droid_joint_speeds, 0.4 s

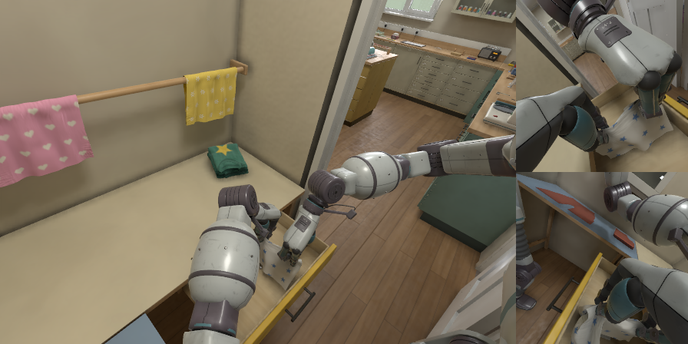R joints 39 51 -66 123 66 -54 -29, 384 -59 839, -1 1 -100, 4 100 1, 0, tips 20 47 154, 30 64 155, 4 59 153. L joints 39 26 -53 102 64 -71 -41, 508 -64 833, 0 0 -100, 4 100 0, 0, tips 21 -47 154, 31 -64 155, 6 -61 153. Torso joints 563. Base. Camera 225 414 1526, 46 -64 -61, -75 -65 12

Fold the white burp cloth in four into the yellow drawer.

[0.00, 0.00, 0.00, 0.00, 0.00, 0.00, 0.00, 1.00, 0.000, 0.000, 0.000, 0.000, 0.000, 0.000, 0.000, 0.000, 0.000, -0.23, -0.18, 0.34, -0.01, -0.18, -0.26, -0.15, 1.00, 0.000, 0.000, 0.000, 0.000, 0.000, 0.000, 0.000, 0.000, 0.000, 0.000, 0.000, 0.000, 0.000]
